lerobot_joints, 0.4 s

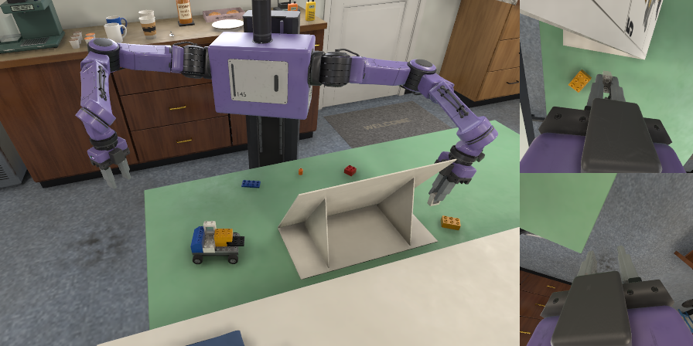R joints 119 62 56 98 -48 -96 -8, 514 -341 154, 0 0 -100, 93 -37 0, 41. L joints 108 115 69 98 -52 -99 -48, 325 587 81, 14 -24 -96, -88 -47 -1, 15. Torso joints 653. Base. Camera 1196 266 787, -76 -20 -62, -22 97 -3
{"right_j1.pos": 119.5, "right_j2.pos": 61.7, "right_j3.pos": 55.6, "right_j4.pos": 98.3, "right_j5.pos": -48.4, "right_j6.pos": -96.2, "right_j7.pos": -7.7, "right_grip.pos": 43, "left_j1.pos": 108.2, "left_j2.pos": 114.7, "left_j3.pos": 68.5, "left_j4.pos": 97.8, "left_j5.pos": -52.0, "left_j6.pos": -99.2, "left_j7.pos": -48.1, "left_grip.pos": 16, "t1.pos": 652.7, "forward.pos": 0.0, "left.pos": 0.0, "turn_left.pos": 0.0}

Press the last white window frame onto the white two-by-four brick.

{"right_j1.pos": 119.4, "right_j2.pos": 61.6, "right_j3.pos": 55.6, "right_j4.pos": 98.2, "right_j5.pos": -48.4, "right_j6.pos": -96.1, "right_j7.pos": -7.8, "right_grip.pos": 43, "left_j1.pos": 103.8, "left_j2.pos": 124.0, "left_j3.pos": 83.9, "left_j4.pos": 113.4, "left_j5.pos": -42.2, "left_j6.pos": -113.9, "left_j7.pos": -36.0, "left_grip.pos": 6, "t1.pos": 652.6, "forward.pos": 0.0, "left.pos": 0.0, "turn_left.pos": 0.0}
